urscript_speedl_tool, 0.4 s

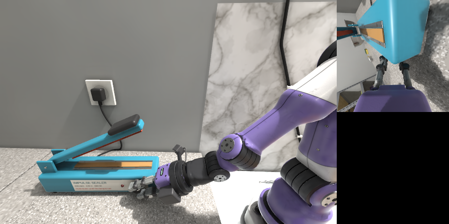R -76 312 212, -82 56 14, 56 83 0, 22. Camera 351, 0 41 91, 100 0 0

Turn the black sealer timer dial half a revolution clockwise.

speedl(in_tool([0.000, 0.001, 0.001, 0.17, 0.00, 0.02]), a=5)
rq_move(152)
